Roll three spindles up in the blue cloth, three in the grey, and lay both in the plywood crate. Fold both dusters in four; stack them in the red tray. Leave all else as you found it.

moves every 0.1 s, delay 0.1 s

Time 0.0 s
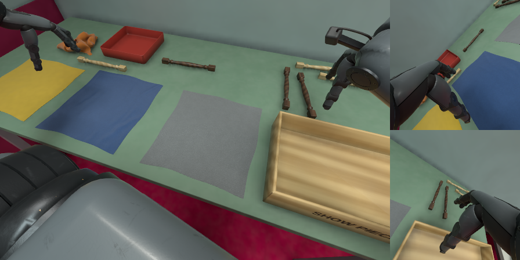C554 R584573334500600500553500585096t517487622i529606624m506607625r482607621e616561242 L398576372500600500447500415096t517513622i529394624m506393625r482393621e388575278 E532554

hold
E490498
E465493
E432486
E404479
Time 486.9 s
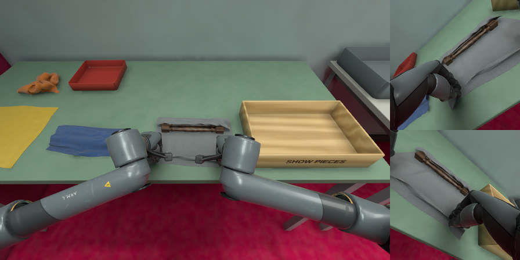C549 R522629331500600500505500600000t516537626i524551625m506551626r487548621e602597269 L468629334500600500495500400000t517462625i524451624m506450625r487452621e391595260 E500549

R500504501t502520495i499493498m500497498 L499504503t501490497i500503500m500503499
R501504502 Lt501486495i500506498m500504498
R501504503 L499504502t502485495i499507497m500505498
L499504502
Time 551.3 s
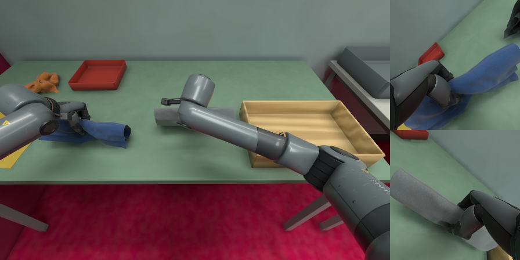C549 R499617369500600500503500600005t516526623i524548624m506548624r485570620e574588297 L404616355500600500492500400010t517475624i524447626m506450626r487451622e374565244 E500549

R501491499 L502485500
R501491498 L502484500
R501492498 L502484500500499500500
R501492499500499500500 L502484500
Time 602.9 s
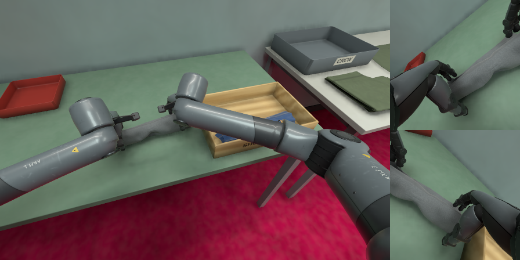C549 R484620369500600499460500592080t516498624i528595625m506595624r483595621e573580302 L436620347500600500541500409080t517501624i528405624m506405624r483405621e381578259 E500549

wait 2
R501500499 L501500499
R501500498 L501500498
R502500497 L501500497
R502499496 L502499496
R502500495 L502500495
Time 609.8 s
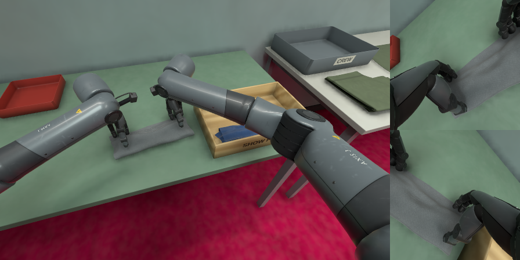C549 R483624372515593466462537585070t517504624i527589625m506590624r484590621e553571308 L438624350515593466538463415070t517496624i527411624m506410624r484409621e387581270 E500549

hold
hold
L501500499
R500501500 L501501499
R500502500 L500501500
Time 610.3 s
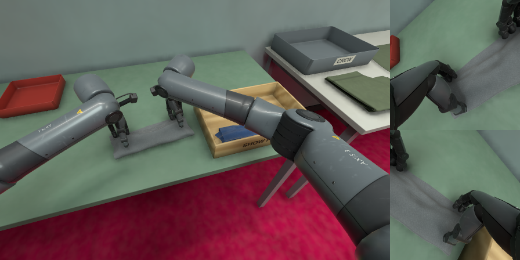C549 R483624373515593466462537585070t517504624i527589625m506590624r484590621e553571308 L438625350515593466538463415070t517496624i527411624m506410624r484409621e387581270 E500549

R500503500 L500501500
R501503500 L500501500
L500501500
Ri500501500 L500501500
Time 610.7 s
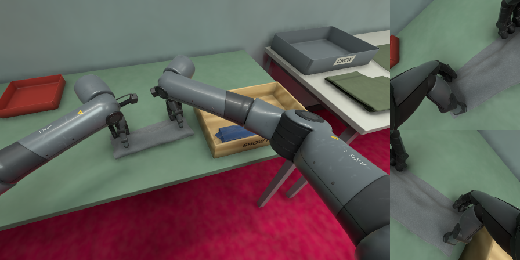C549 R483625373515593466462537585069t517504624i527589625m506590624r484590621e553571308 L438625350515593466538463415070t517496624i527411624m506410624r484409621e387581269 E500549

hold
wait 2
Ri500502500 L500501500
hold
hold
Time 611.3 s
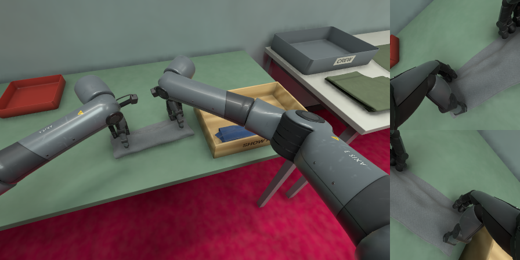C549 R483625373515593466462537585069t517504624i527589625m506590624r484590621e553572308 L438625350515593467538463415069t517496624i527411624m506410624r484409621e387581269 E500549

R500502500
Ri500502499
R500501501 L500500501
R499501502 L499501504
R499501503 L498501506
R499501504i500502500 L498500506
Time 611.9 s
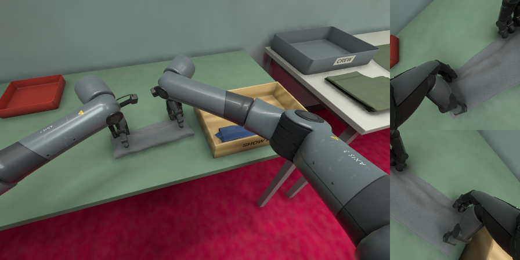C549 R483625373515593466462537585070t517504624i527590624m506590624r484590621e552571308 L438626350515593466538463415069t517496624i527411624m506410624r484409621e387581270 E500549

R499501504 L498501505
R498501504 L498501505
R498501504 L498501505
R498501504 L498501506i500499500
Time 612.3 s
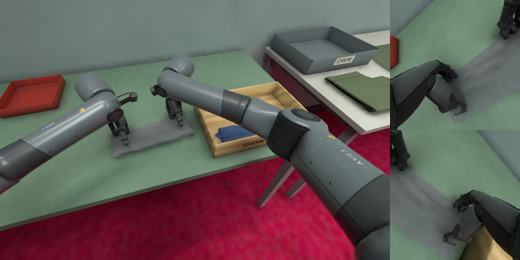C549 R482625375515593466462537585070t517504624i527589624m506590624r484590621e550571308 L437626353515593466538463415069t517496624i527411624m506410624r484410621e388581271 E500549

R499501504i500503501 L498501506
R499501504 L498501506
R498501504 L498501505i500498501
R498501504 L498501505
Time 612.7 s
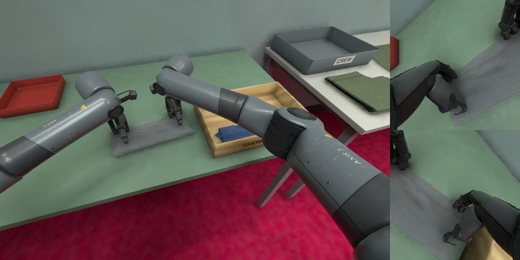C549 R482625376515593466462537585070t517504624i527590625m506590624r484590621e548570308 L436626355515593467538463415069t517496624i527411624m506410624r484410621e389581273 E500549

R498502504 L498501506i500497500
R499501505 L498502506
R499501505i500503499 L499502506
R498501504 L498501506
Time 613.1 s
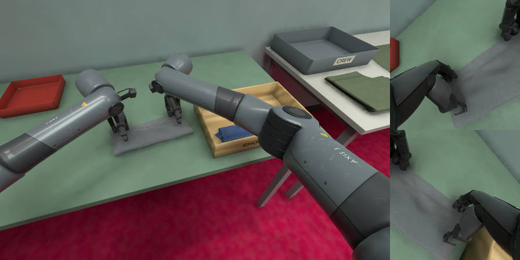C549 R481625378515593466462537585070t517504624i527590625m506590624r484590621e546569308 L435626358515593467538463415069t517496624i527412625m506410624r484410621e390581274 E500549

R498501504 L498501506i500496500
R499501504 L498501506
R499501504 L498501505
R498501504 L498502505i500497499
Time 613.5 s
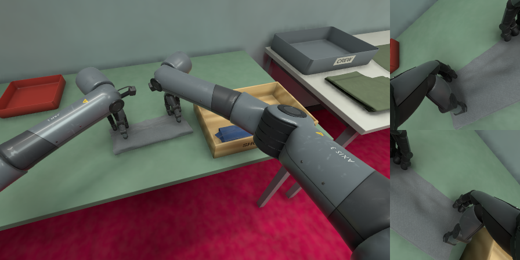C549 R480625380515593466462537585070t517504624i528591625m506590624r484590621e543568308 L434625360515593467538463415070t517496624i527410625m506410624r484410621e391581275 E500549

R498501504i500501500 L498501506
R498501504 L498501506
R498501504 L498501506
R499501504 L498501506
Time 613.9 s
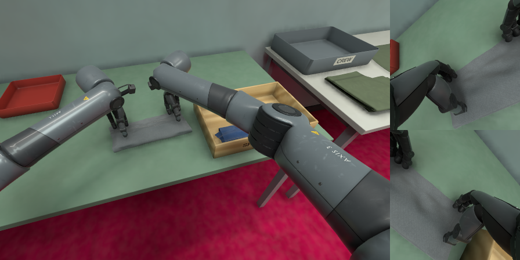C549 R480625381515593466462537585070t517504624i528590625m506590624r484590621e540567308 L433626362515593467538463415070t517496624i528410624m506410624r484410621e391581277 E500549

R499501504
L499501502
hold
hold
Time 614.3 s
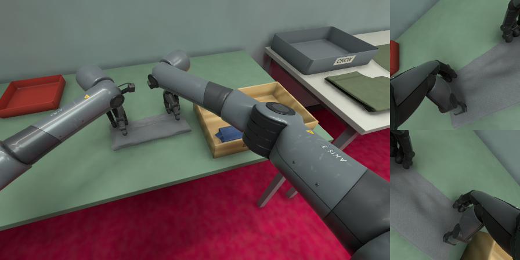C549 R479625383515593466462537585070t517504624i527590625m506590624r484590621e537566307 L433626364515593467538463415070t517496624i528410624m506410624r484410621e392581278 E500549

Li500498500
hold
Rt500495500i501508499m500505500r499505500 L500500500t500505500i501493500m500495500r500495500
R500499500t500489500i501515499m500511500r499511500 L500499500i501492500
R500497500i502516498 L500497501i501492500
R500496500i501512498 L500495501
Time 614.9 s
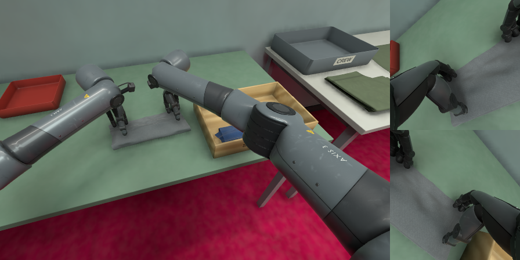C549 R479625383515593466462537585081t517498624i528596625m506595625r483595622e537566308 L433625364515593467538463415078t517500624i528405625m506407624r483406621e392581278 E500549

R500493500m500502500 L499492501i500499500
R501490499i500497501 L497490500501501500500i500504500
R501490498501501500500i499494502 L495490500502503500500
R501492497502501501500i499494501 L492491500504505501500i500503500
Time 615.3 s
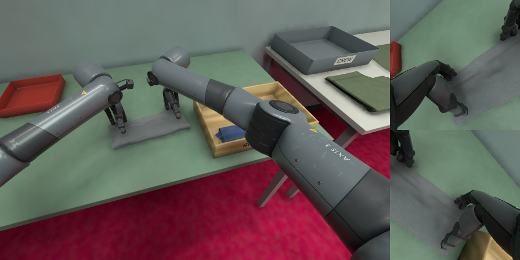C549 R479622382515593466462537585095t517493623i529607623m506601625r483601621e538565308 L432622364515593467537464415081t517502624i528402625m506406624r483405621e392580277 E500549

R501494496503501501500 L488492502506508501500
R502495495504502502500i500499500 L485494502507510501500
R502495493504502502500 L482494502509511502500
R503496492504502502500 L482494502510512502500
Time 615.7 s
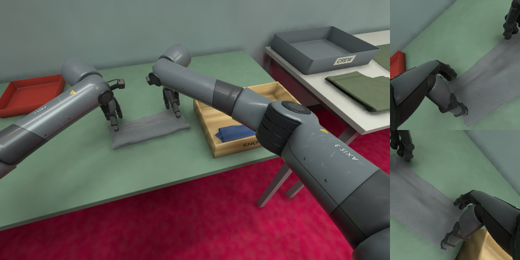C549 R480619381513595470463532587092t517493623i529601624m506601625r483601621e546567308 L427619365510596473528471408080t517502624i528405625m506406624r483405621e388578273 E500549

R503496492505502502500 L481494503510512501500
R503496493505502502500 L481495503509512501500
R502497493504501502500 L481496503509512502500
R502497493504501502500 L481496502510512502500
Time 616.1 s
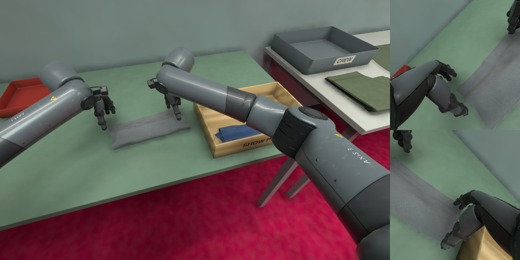C549 R481617378509597477465525590092t517493623i529601625m506601625r483601621e555570308 L419617366504599486510486402080t517502624i528405625m506405624r483405621e382575266 E500549

R502497493504502502500 L482497502510512500500
R503497493504502502500 L483498502510512499500
R502499493504501501500 L484500502510512498500e492492482
R502499494503501501500 L485502502510512497500
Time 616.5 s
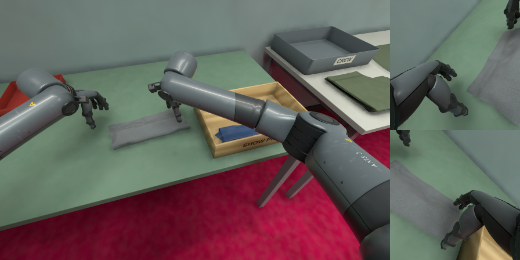C549 R482616375506598484467517593092t517493623i529601625m506601625r483601621e561573307 L410615368502600500492501400080t517502624i528405625m506405624r483405621e378573258 E500549

R502499494503501501500 L485502502510512496500
R502500494503500501500 L485503502510512496500
R501500494503500501500 L486503502510511496500
R502500494503501501500 L486503502510511496500
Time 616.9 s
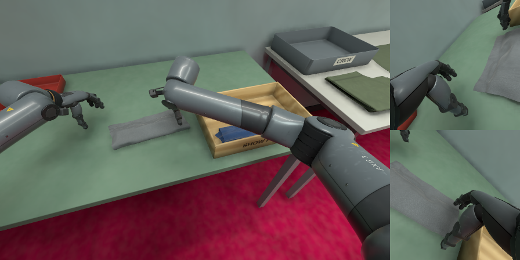C549 R482616373504599489467512594092t517493623i529601625m506601625r483601621e565575306 L404616369508599515474516405080t517502624i528405625m506405624r483405621e376571251 E500549

R503500495503501501500e509501498 L485503502510512496500
R502499494503500501500 L485503502509512496500
R502499494503501501500 L485503502509512496500
R502500494503501501500 L485503502510512497500
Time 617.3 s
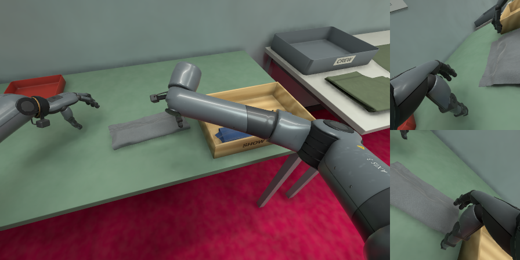C549 R483616370503600494468507595092t517493623i529601625m506601625r483601621e569576305 L398618371518595527459532414080t517502624i528405625m506405624r483405621e376573249 E500549

R501500495503500501500 L486503502510511497500
R501500495502500501500 L488503502508510497500
R502500496502501501500 L491502501506508497500
L494501501505505498500
